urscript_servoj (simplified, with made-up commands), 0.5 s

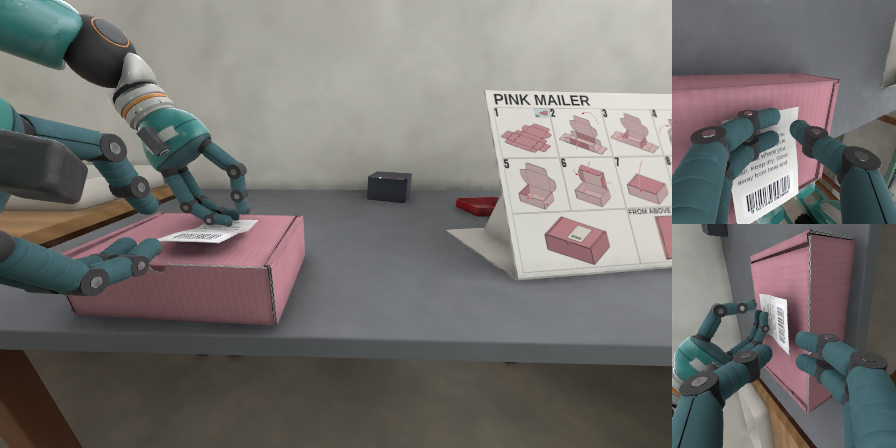R joints 137 4 -103 105 -110 102 151, 417 84 130, 79 -28 -55, -51 19 -84, 20, tips 0 -19 146, 12 18 146, -12 18 147. L joints 112 49 -95 74 -44 61 -77, 556 25 95, -17 -53 -83, -29 -78 56, 8, tips 0 14 146, 12 -12 146, -12 -12 146. Torso joints 413. Base. Camera 187 -26 202, 90 -26 -35, -28 -96 0
right: servoj([2.3928, 0.0647, -1.7910, 1.8317, -1.9174, 1.7740, 2.6289])
right: rq_move(214)
right: set_thumb([0.000, -0.019, 0.146])
right: set_index([0.012, 0.018, 0.146])
right: set_middle([-0.012, 0.018, 0.147])
left: servoj([1.9500, 0.8483, -1.6498, 1.2901, -0.7676, 1.0560, -1.3363])
left: rq_move(238)
left: set_thumb([0.000, 0.014, 0.146])
left: set_index([0.012, -0.012, 0.146])
left: set_middle([-0.012, -0.012, 0.146])
set_torso([0.413])
set_base([0.000, 0.000, 0.0000])

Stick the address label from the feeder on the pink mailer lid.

right: servoj([2.4188, 0.0511, -1.7905, 1.8291, -1.8864, 1.7631, 2.6389])
right: rq_move(213)
right: set_index([0.012, 0.018, 0.147])
right: set_middle([-0.012, 0.017, 0.147])
left: servoj([1.9250, 0.8300, -1.6682, 1.2647, -0.7665, 1.0514, -1.3608])
left: rq_move(170)
left: set_index([0.012, -0.046, 0.152])
left: set_middle([-0.012, -0.043, 0.152])
set_base([0.000, 0.000, 0.0001])
